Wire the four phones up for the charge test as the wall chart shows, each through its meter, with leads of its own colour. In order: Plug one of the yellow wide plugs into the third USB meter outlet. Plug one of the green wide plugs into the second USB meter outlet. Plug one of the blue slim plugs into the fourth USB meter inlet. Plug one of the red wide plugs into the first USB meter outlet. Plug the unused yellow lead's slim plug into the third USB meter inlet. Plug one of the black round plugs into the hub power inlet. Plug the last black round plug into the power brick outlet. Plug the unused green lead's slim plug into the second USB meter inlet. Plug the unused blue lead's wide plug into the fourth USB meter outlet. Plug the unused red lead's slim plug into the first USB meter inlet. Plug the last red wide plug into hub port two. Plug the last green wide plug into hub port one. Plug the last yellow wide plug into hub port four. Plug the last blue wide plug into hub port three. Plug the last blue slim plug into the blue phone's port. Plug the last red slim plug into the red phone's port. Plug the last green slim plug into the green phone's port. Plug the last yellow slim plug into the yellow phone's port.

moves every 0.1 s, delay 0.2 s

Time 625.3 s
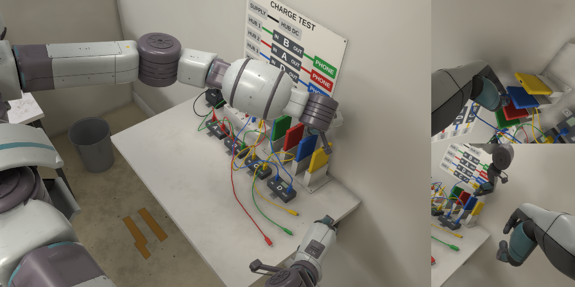C546 R571731382536581545551442564010t524537633i526580635m509554593e504637256 L578718476470585543415496448000t525455653i524428655m509446583e464653475

hold
hold
hold
hold
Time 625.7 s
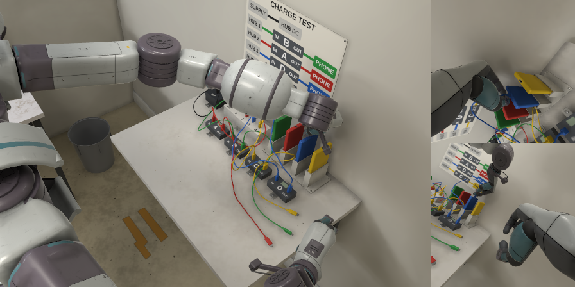C546 R571731383536582545551442564010t524537633i526580635m509554593e504637256 L578719476470585543415496448000t526455653i524428655m509446583e464654475

hold
Lt501492497i502509497
L500503500t499500500i500501500
Lt500501500i500499500
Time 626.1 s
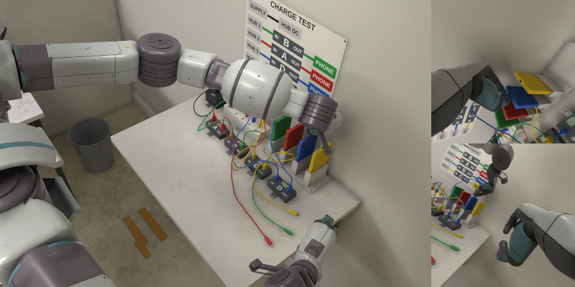C546 R571731383536581545551442564010t524537633i526580635m509554593e504637256 L578719476470585543415496448000t526455653i524428655m509446583e464654475

L500502500
L500500500t501500500i500499500
L500498501499499500500t501501500
L499494502496497496500t500503500i499497500
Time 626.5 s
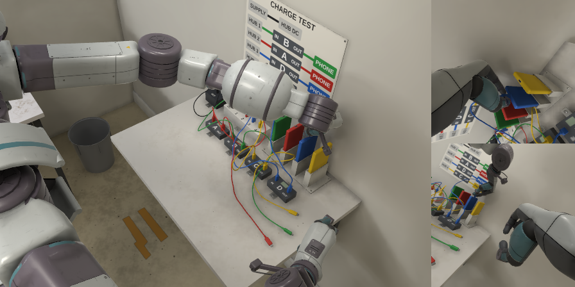C546 R572731383536581545551442564010t524537633i526580635m509554593e504637256 L578719476470585543415496448001t526458653i524426655m509446583e464654475

L497491504493494493500
L496489506492493491500t499502500m500500502
L496491505492494492500t498501500m500501504
L497495503495496495500t497500500m500502505
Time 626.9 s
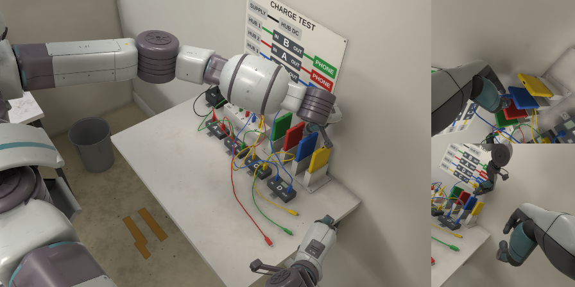C546 R572731382536581545551442564010t524537633i526580635m509554593e504637256 L578717477473589536418498443005t526460653i523424655m509446583e462653479

Lt497500500m500501504
Lm500500503
Lm500499502
Lt499500500m500499502
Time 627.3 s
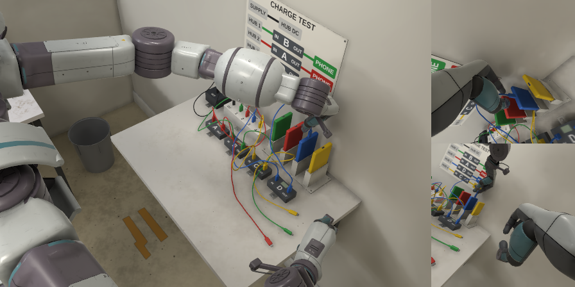C546 R572731383536581545551442564010t524537633i526580635m509554593e504637256 L577715477477593530420500440004t522461653i523423655m509448589e459654484

Lm500499502
Lm500499502
L500500500m500499502
hold
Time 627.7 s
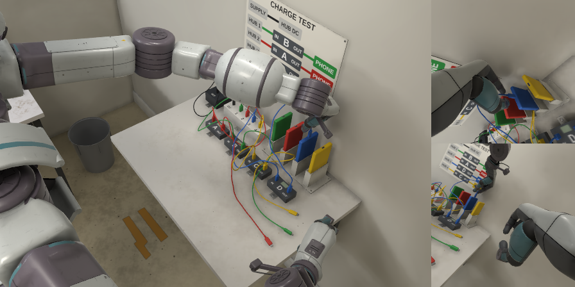C546 R572731383536581545551442564010t524537633i526580635m509554593e504637256 L577715477477593530420500440005t522461653i523423655m509447591e459654484

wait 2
L500501500
L501501498
L501502496
hold
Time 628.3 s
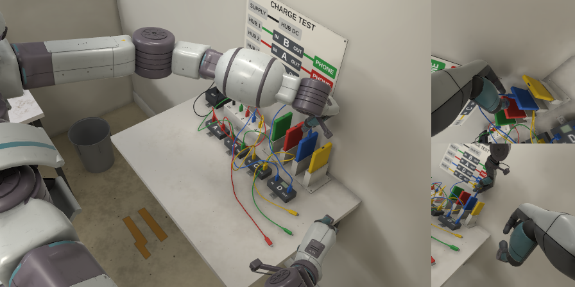C546 R572731383536582545551442564010t524537633i526580635m509554593e504637256 L577715477477593530420500440006t521461653i523423655m509446593e459654484

L500501498
hold
hold
hold
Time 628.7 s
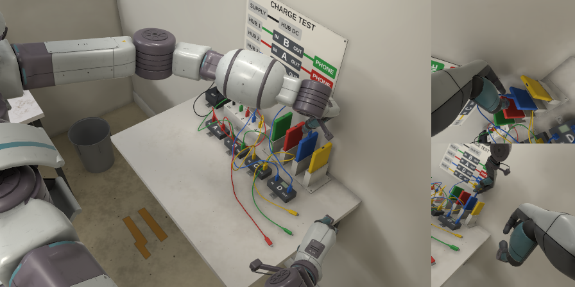C546 R572731383536582545551442564010t524537633i526580635m509554593e504637256 L577715476477593530420500440006t521461653i523423655m509446593e460654483

hold
Lt501494500i503506499
Lt502491499i503508498
Lt502490498i503508498
Lt502489497i502508497
Lt502489497i502508497
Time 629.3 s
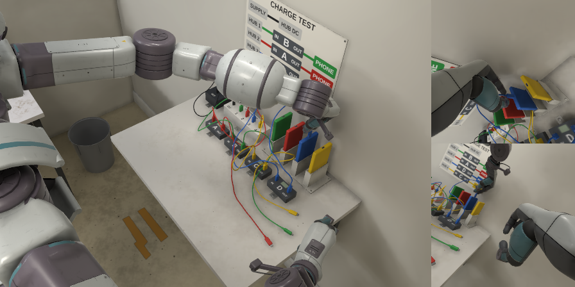C546 R572731383536582545551442564010t524537633i526580635m509554593e504637256 L577715476477593530420500440000t522456653i526428655m509446593e460654483

Lt501489497
Lt500488496
Lt500488496i501508497
hold
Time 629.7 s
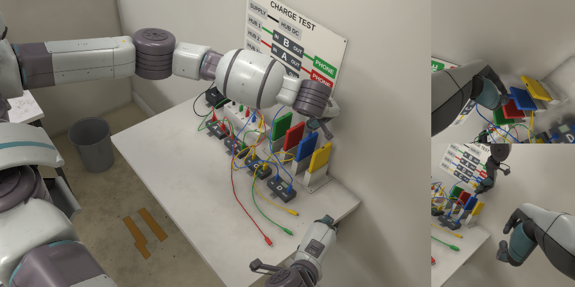C546 R572731383536582545551442564010t524537633i526580635m509554593e504637256 L577715476477593530420500440000t524451652i528430654m509446593e460654483

Lt500489496
hold
hold
Lt496512501i494494501
Lt495515501i493492501
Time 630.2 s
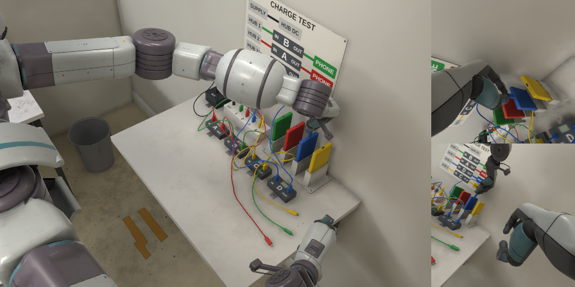C546 R572731383536582545551442564010t524537633i526580635m509554593e504637256 L577715476477593530420500440000t525450652i529429654m509446593e460654483

Lt496516501i494492501
Lt499505500i498498500
Lt501498500i500501500
hold
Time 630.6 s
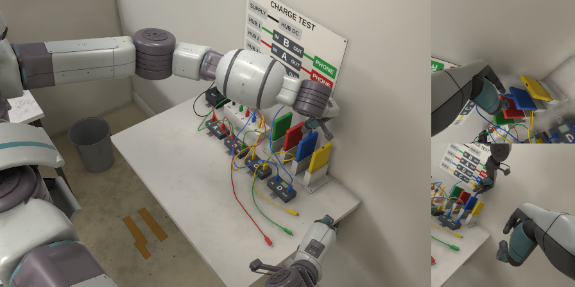C546 R572731383536582545551442564010t524537633i526580635m509554593e504637256 L577715476477593530420500440011t520465653i523421655m509446593e460654483

L500500502
hold
L500500502t500499500
hold
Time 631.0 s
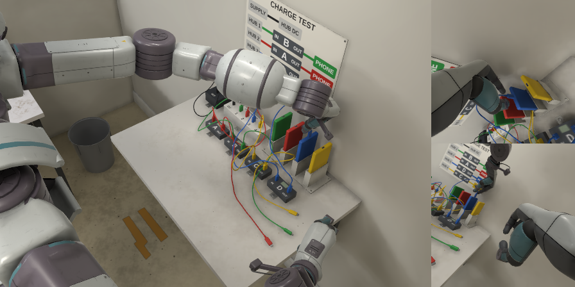C546 R572731383536582545551442564010t524537633i526580635m509554593e504637256 L577715477477593530420500440007t521461653i523423655m509446593e460654483

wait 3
Lt502492499i503508498
hold
Lt502492499i503508498
Lt501492498i502508497
Lt501491498i502508497
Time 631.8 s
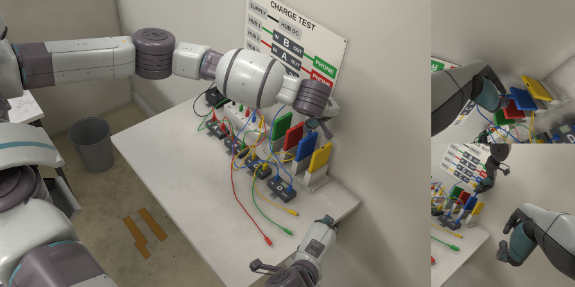C546 R572731383536582545551442564010t524537633i526580635m509554593e504637256 L577715477477593530420500440000t523455652i526429654m509446593e460654483

Lt501491498
Lt500491498
Lt500491498i501508497
Li501508497
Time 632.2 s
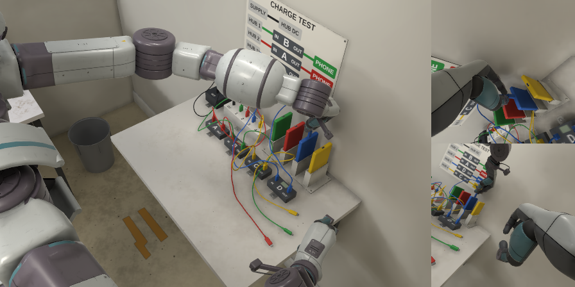C546 R572731383536582545551442564010t524537633i526580635m509554593e504637256 L577715477477593530420500440000t524451652i528430653m509446593e460654483

Li501508497
hold
hold
L500502500
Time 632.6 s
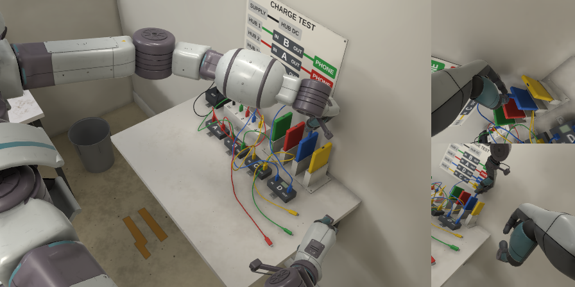C546 R572731383536582545551442564010t524537633i526580635m509554593e504637256 L577715477477593530420500440000t525450653i529429654m509446593e460654483

R500500500 L500503499
L500503498500498500500
L500504498500497500500
L500505499500501500500
L499506500500506500500
L499508501499504500500e496501507
